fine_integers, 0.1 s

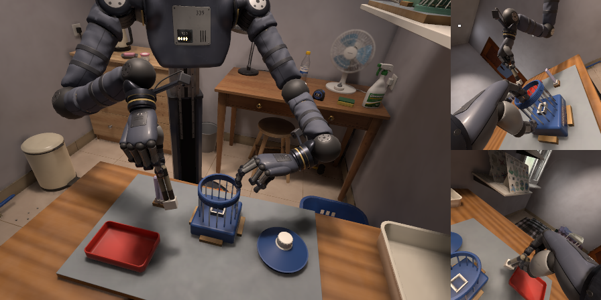R 565 -157 255, 21 19 -96, 95 -28 15, 0, tips 15 36 125, 16 55 126, 6 45 65, -10 42 58, -22 41 53. L 556 69 157, -3 -51 -86, 7 86 -51, 47, tips 15 -16 124, 23 -77 126, 6 -78 126, -10 -41 66, -21 -39 59. Base. Camera 1008 -162 614, -78 27 -57, 29 96 6
56517,-15737,25532,-24558,-18711,-4363,0,1528,3642,12471,1606,5550,12588,646,4467,6544,-991,4179,5826,-2172,4103,5282,55641,6896,15679,-1105,-30193,8282,4701,1509,-1555,12437,2332,-7737,12572,649,-7774,12555,-979,-4053,6603,-2142,-3890,5917,0,0,0

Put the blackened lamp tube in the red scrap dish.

56850,-19162,21838,-25285,-17753,-5117,0,1620,4196,12338,1698,4868,12407,643,4483,6510,-999,4160,5846,-2148,4107,5316,55610,7225,15114,-1030,-30206,8070,3186,1465,-1598,12436,2432,-7637,12573,649,-6874,12255,-979,-4058,6557,-2120,-3893,5928,14,0,-2
